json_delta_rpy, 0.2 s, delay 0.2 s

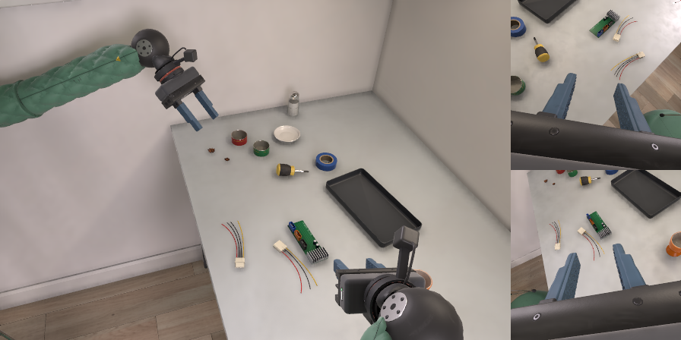R 572 -539 242, 58 55 -60, 66 -75 -6, 44. L 748 -53 222, 3 -73 -68, -100 -2 -2, 50. Camera 168 -634 804, 59 44 -68, 60 -80 1

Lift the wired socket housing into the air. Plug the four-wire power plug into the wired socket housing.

{"right": {"position": {"x": 15.2, "y": 27.9, "z": -18.5}, "rotation": {"roll": -0.1, "pitch": -0.6, "yaw": 5.0}}, "left": {"position": {"x": -20.3, "y": -31.4, "z": -15.5}, "rotation": {"roll": 0.7, "pitch": -0.2, "yaw": -7.5}}}
